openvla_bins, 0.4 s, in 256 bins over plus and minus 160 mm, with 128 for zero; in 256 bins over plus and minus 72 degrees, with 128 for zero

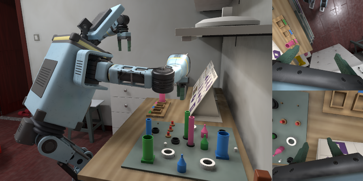R 254 33 1195, 3 97 25, -6 -25 97, 58. L -86 -302 1532, 3 97 24, -60 -17 78, 110. Base. Camera 476, -3 -97 -24

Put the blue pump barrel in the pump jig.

143 148 59 128 128 128 135 128 128 128 128 128 128 255 128 128 128
